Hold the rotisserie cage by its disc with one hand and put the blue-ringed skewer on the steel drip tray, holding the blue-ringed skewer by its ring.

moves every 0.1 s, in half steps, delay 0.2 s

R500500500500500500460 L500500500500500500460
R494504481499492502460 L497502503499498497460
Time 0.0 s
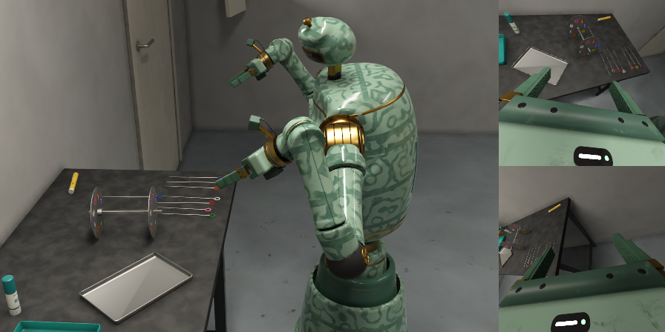C526 R480668759417551476488526596110e569698776 L487657560429558539550503587110e550692523

R483510454501482504460 L489504509497496495460
R471518427500474506462 L480508515498494493466
R464524410499470508500 L475510519496492492500
R462528399499470508500e462526481 L472510522496492492500
R462528397499472508500 L472510522498492493500
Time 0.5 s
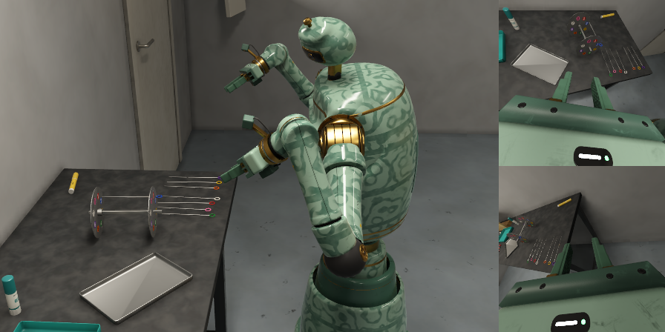C526 R475672748420548464473526593032e567699775 L484658562430561536547502588038e549690521

R462526397501472511500 L473512523498492493500
R462528397501470511500 L473514525496492492500
R462528399499470508500e444522473 L475512525496494492500
R462528399499470508500e440524465 L475512525498494493500
R462526397499470508500 L475512525498494493500
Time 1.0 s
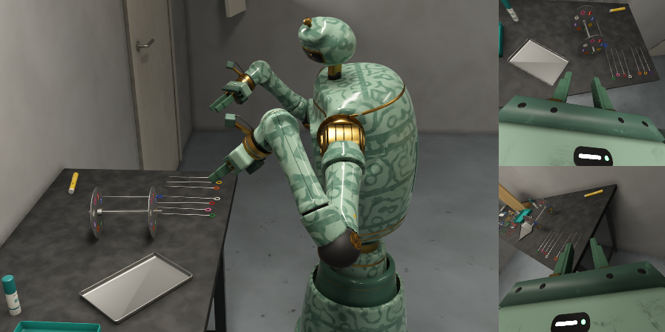C526 R465679721429542444448522582032e555704770 L476662568432568528540502591038e545681518

R462526397499472508500 L475512525498492493500
R464528400499472508500 L477512526498492493500
R464528400499470508500 L479514527498494493500
R464528400499470508500e439516442 L479514527498494493500
R464528400499472508500 L479514525498494493500e525338500
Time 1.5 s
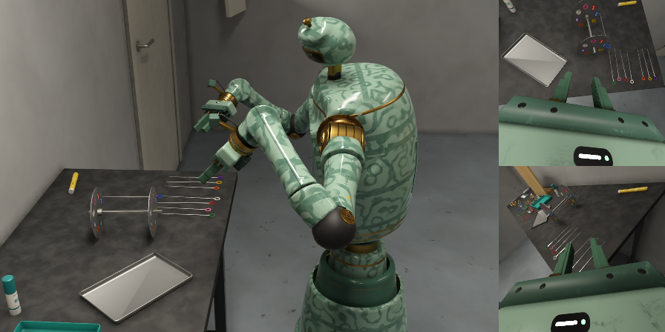C526 R455687693444537426426518565032e539709760 L469666575436574522534502594038e541667515

R465528402499472508500 L481514525499492491500e520328515
R465528402499472508500 L482514530499492491500
R463530401499472508500 L479516533498494493500
R461528401501472509500 L479516531498496493500
R463528401501472509500 L482516530500494494500
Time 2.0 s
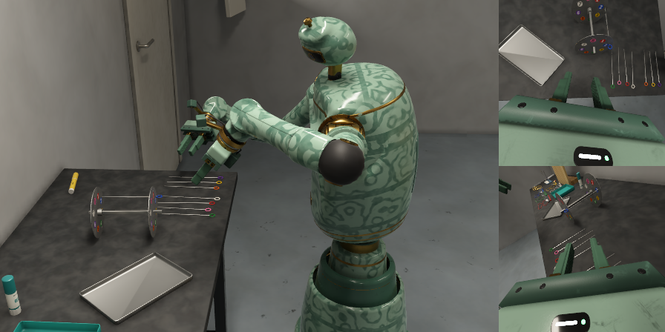C526 R445695666463533413411512543032e523711744 L464670582441579515527502596038e543630517

R465528402499472508500e442476422 L484516530498494493500
R465528402499472508500e444470416 L484516530499494491500
R464528404501472509500e442458413 L486516531499494491500
R467526415501472509500 L489516528498494493500
R475520430501472509500 L491514522498494493500
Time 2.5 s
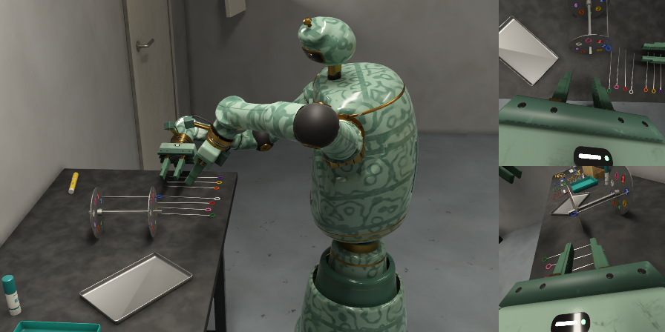C526 R435703640485531406402505518032e507705725 L459675590447584509521503598038e532614527

R487512458500480506500 L496508513497494495500
R496504482
hold
L502498501
hold
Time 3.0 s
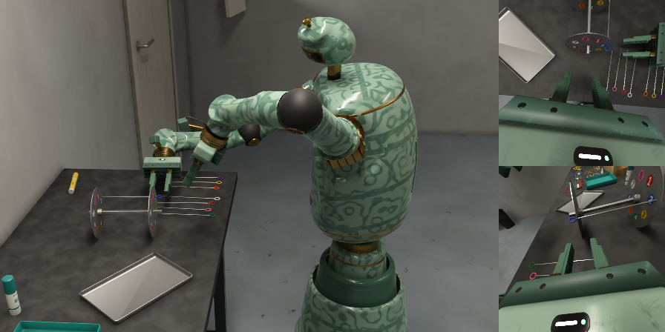C526 R431707627500531405400500500032e497693709 L457678593450587505516504599038e524609534

R499506483 L497506509499498496500
R500514456 L494518525499494491500
R500520437 L489530540496490488500
R501522435 L485540552496488488500e427498562
R500516449 L483542558496488486500e420520556
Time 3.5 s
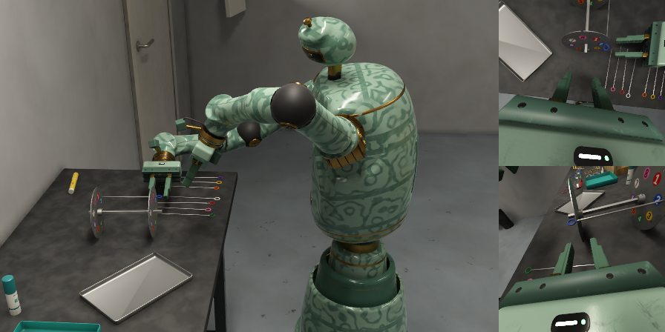C526 R431709621500531405400500500032e496692705 L456681597454589503513504599038e520607538

R500510468502500501468 L482544559496488486500e421532554
R501502485 L486536550496490488500e434536548
R501500496 L492526537496490488500e451534534
R501500498 L498514520499492491500e472522520
Le489510507
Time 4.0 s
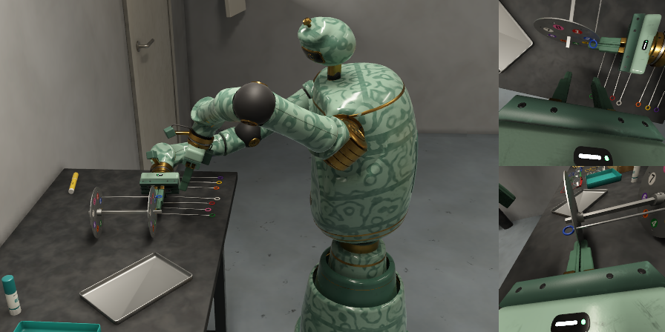C526 R431713611500531405400500500001e496688694 L451691611466594494503508600038e501611553

hold
L501500498500500500500
R503500499500500500500
hold
hold
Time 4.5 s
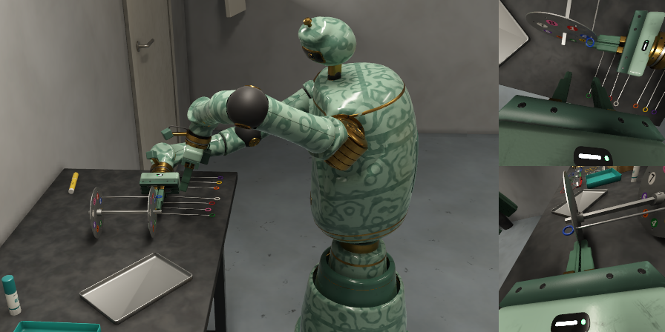C526 R431713611500531405400501500001e496687694 L451693613469595492501508600038e497614556

hold
hold
L503496499
hold
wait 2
L477508501e485524501
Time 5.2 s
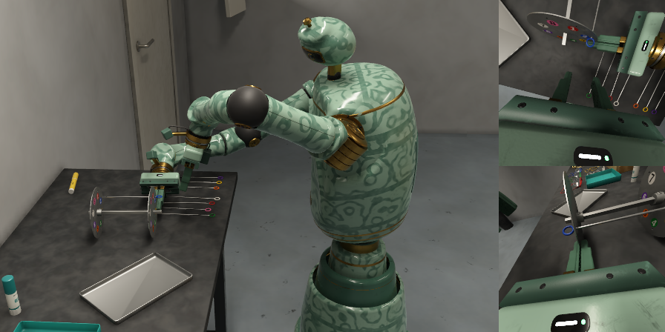C526 R431713611500531405400501501001e496688694 L451692612469595493501508600038e497614556

L453518503e470548503
L436530502498498499500e464558507
L432536501e464560513
L448534499e472554510
L466524499e484542505
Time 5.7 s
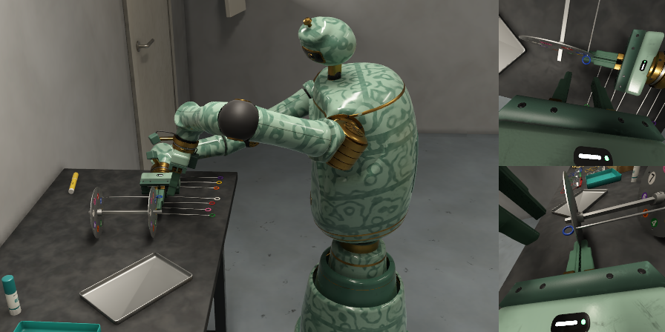C526 R431713611500531405400501501001e496688694 L440697613470595492500509600038e492622557

L484512499e491524501
L494506500e496512501
Le497506501
L500502500500500500500
hold
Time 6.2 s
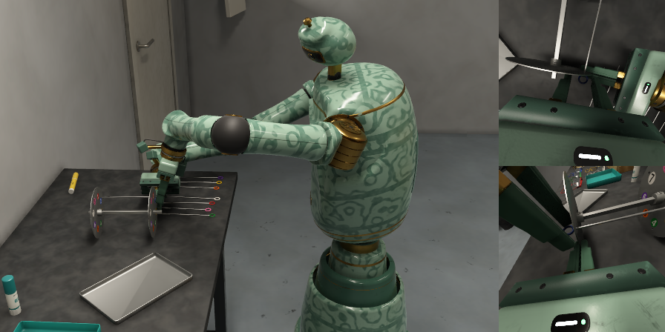C526 R431713611500531405400501500001e496688694 L434702613469595492500509600038e487631558

L502500501500500500462
L502498501
hold
hold
hold
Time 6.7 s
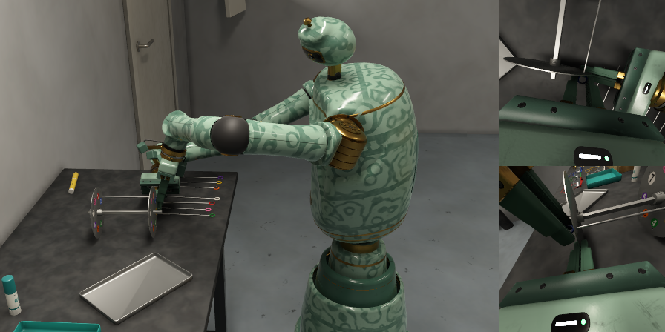C526 R431712611500531405400501500001e496688694 L434702613469595492500509600016e487632558

R500500500
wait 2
L517498499
L538498500
L563498500
L582496500e517492474
L599498501e518494470
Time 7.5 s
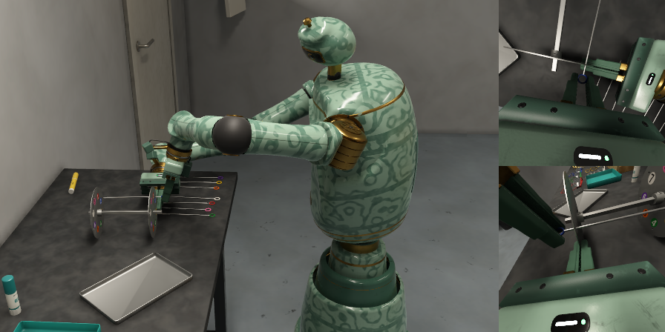C526 R431713611500531405400501500001e496688694 L439702613469595492500509600016e488631557

L608498500
L611498501
L609500500
R500500500 L597500500e507494492
L580500499e503498499
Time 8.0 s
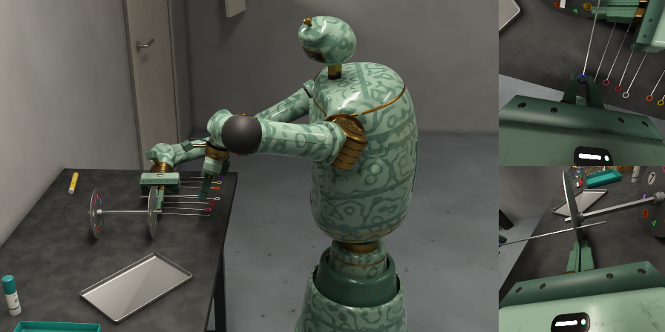C526 R431713611500531405400501500001e496687694 L466702613468594492500509600016e493628550

L549500499
hold
hold
hold
hold
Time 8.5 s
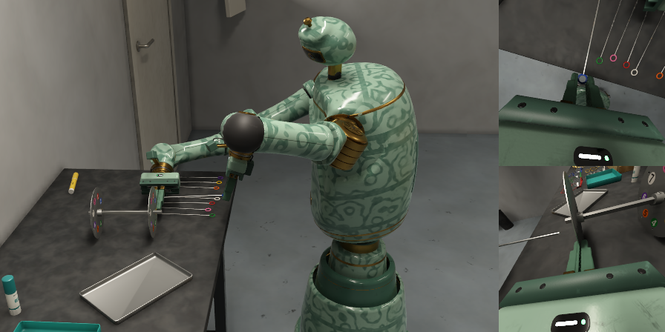C526 R431713611500531405400501500001e496687694 L480702613469595491500509600016e494627549

hold
L499498502
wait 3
L501494473503488499500
L501488441504478499500
L499484415504474499500
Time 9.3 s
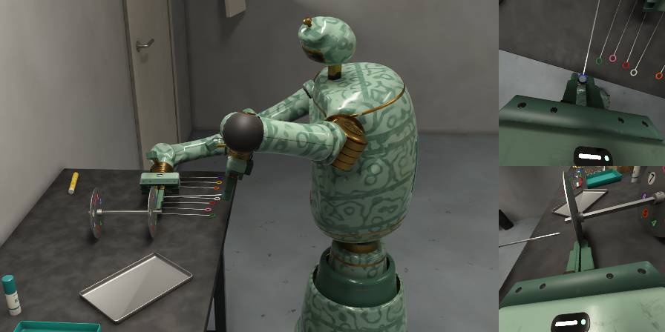C526 R431713611500531405400501500001e496687694 L479702613469595491500509600016e494626549

L493484401503472499500e576522416
L476490399500472500500e574530423
L460496405500472500500e564530441
L444502414500472500500
L432506419502472501500
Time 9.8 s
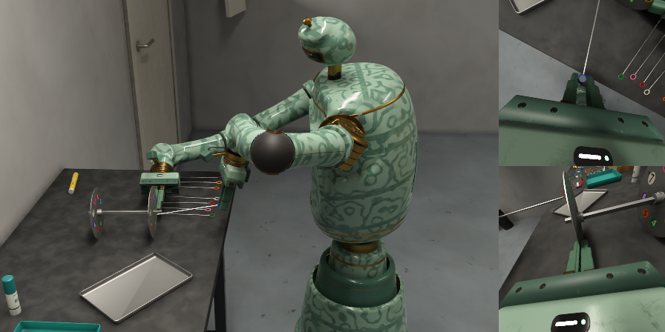C526 R431713611500531405400501500001e496687694 L477699591472595489477505597016e511631530

L425508422502474501500
L426510425502474501500
L425512427502472501500
L427518427502472501500
L435538434500474500500e477520507
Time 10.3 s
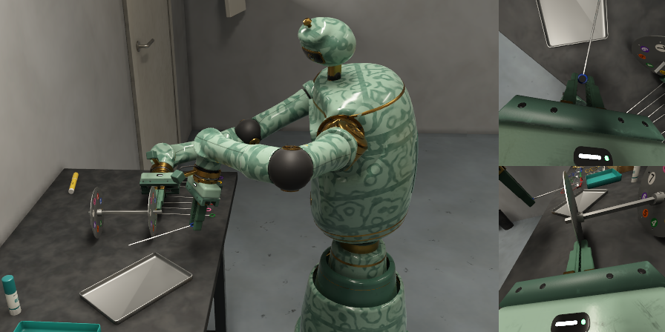C526 R431713611500531405400501500001e496688694 L460700570477596485454502589016e519636524

L447558444502474501500e473520512
L464568463502474501500e470510515
L480564479501476503500e471502518
L490548491501484503500e481498513
L496530494e489498509
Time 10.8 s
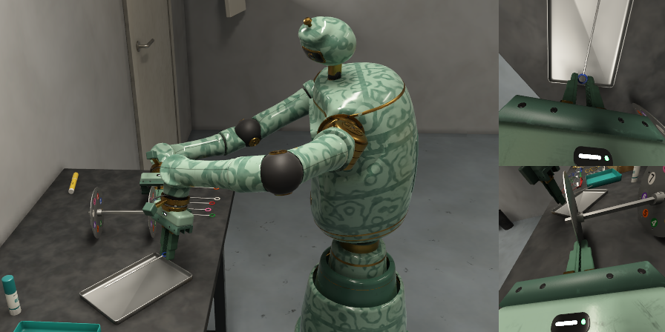C526 R431713611500531405400501500001e496687694 L444712554482597483433501574016e513640526

L498514499
L500504500
hold
hold
L500500500500500500518
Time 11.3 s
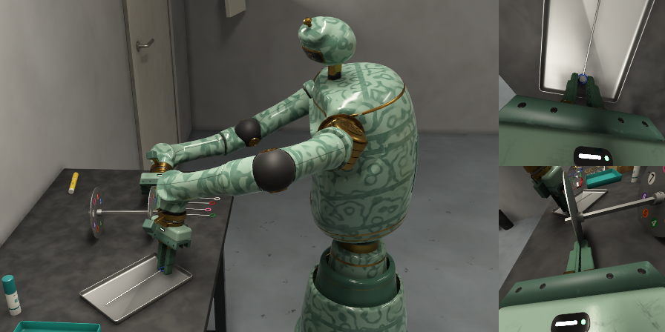C526 R431713611500531405400501500001e496687694 L443720553482597482428500570016e510639528

hold
hold
hold
R500500500502500501523
hold
hold
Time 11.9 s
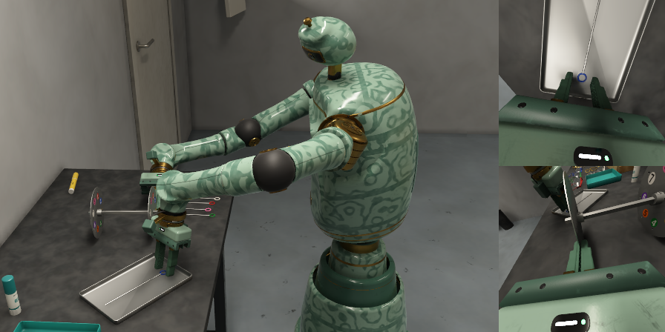C526 R431713611500531405400501500001e496687694 L443720553482597482428500570034e510639528

hold
R502494513 L503484503
R501486536 L508458507
R503478562 L515428513
R505470582 L517406518
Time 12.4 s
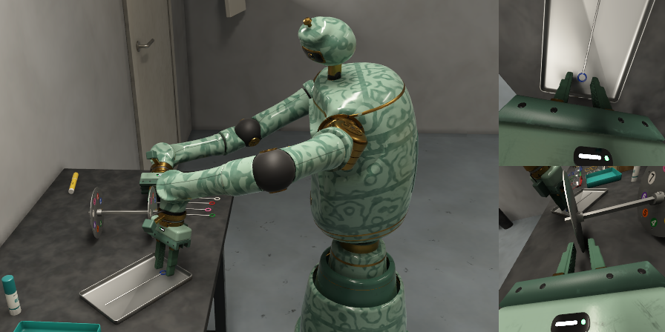C526 R431712612500532405400501500024e496688695 L443719553482597482428500570034e510639528

R505472586 L518404521
R502474577e506516557 L515412518e517470499
R501482553e505510535 L511438510
R501490523 L507472504
R501496504
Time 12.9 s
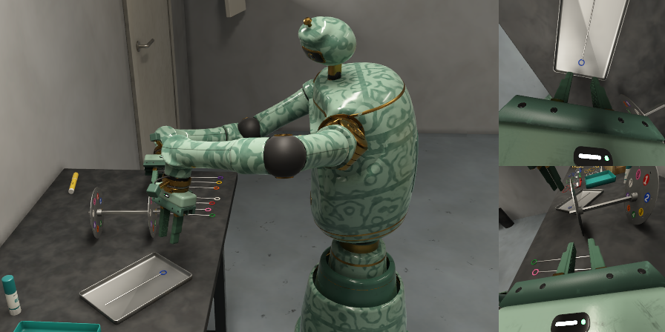C526 R431706631499532405400500501024e497694712 L447697557482597482428499570034e516630527

hold
hold
hold
hold
hold
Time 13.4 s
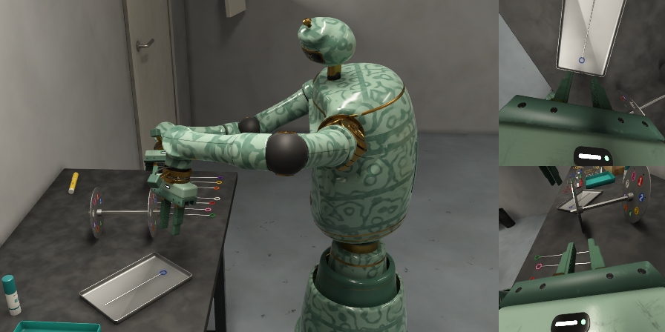C526 R431705635500532405400500500024e497694714 L448693558482597482428500570034e516629527

hold
hold
hold
hold
hold
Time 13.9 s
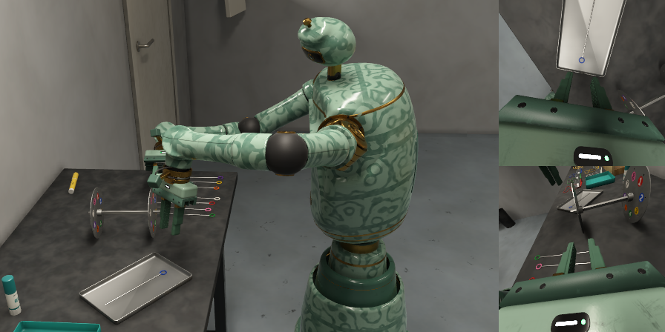C526 R431705634500532405400500500024e497694714 L448693558482597482428500570034e516629527

done
